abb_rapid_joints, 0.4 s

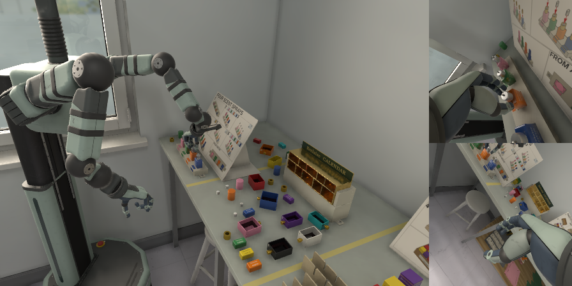R joints 119 10 -30 128 -58 18 -76, 384 -240 100, 0 -1 -100, 74 68 -1, 48, tips 13 9 105, 20 69 105, 6 70 105, -8 33 55. L joints 105 -6 18 73 62 -51 107, 465 228 85, 0 1 -100, 71 -70 0, 27, tips 12 -20 105, 20 -59 106, 5 -59 105, -8 -33 55. Torso joints 812. Base. Camera 710 -904 708, -11 88 -46, 99 14 2
T_ROB_R: MoveAbsJ [119.3,9.5,-30.3,127.8,-57.5,17.8,-76.2], vmax, fine, tool0;
T_ROB_R: g_MoveTo 47.9;
T_ROB_R: Set_thumb [12.9,8.8,104.6];
T_ROB_R: Set_index [20.4,69.0,105.4];
T_ROB_R: Set_middle [5.8,69.7,105.5];
T_ROB_R: Set_ring [-8.4,33.5,55.1];
T_ROB_L: MoveAbsJ [104.7,-5.7,18.3,72.7,61.7,-50.7,106.5], vmax, fine, tool0;
T_ROB_L: g_MoveTo 26.7;
T_ROB_L: Set_thumb [12.2,-19.5,104.9];
T_ROB_L: Set_index [20.4,-58.9,105.5];
T_ROB_L: Set_middle [4.8,-58.7,105.1];
T_ROB_L: Set_ring [-8.1,-33.4,55.2];
Set_torso [812.4];
Set_base [0.0,0.0,0.0];

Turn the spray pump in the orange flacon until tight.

T_ROB_R: MoveAbsJ [119.3,9.6,-30.3,127.8,-57.6,17.8,-76.3], vmax, fine, tool0;
T_ROB_R: g_MoveTo 48.4;
T_ROB_R: Set_thumb [13.0,8.9,104.6];
T_ROB_R: Set_index [20.3,68.4,105.4];
T_ROB_R: Set_middle [5.8,69.8,105.5];
T_ROB_R: Set_ring [-8.4,33.6,54.9];
T_ROB_L: MoveAbsJ [96.5,1.0,21.0,52.7,70.3,-71.2,122.6], vmax, fine, tool0;
T_ROB_L: g_MoveTo 26.8;
T_ROB_L: Set_thumb [12.3,-19.5,104.9];
T_ROB_L: Set_index [20.2,-59.4,105.5];
T_ROB_L: Set_middle [4.8,-58.9,105.1];
T_ROB_L: Set_ring [-8.1,-33.4,55.3];
Set_base [0.1,0.0,0.0];
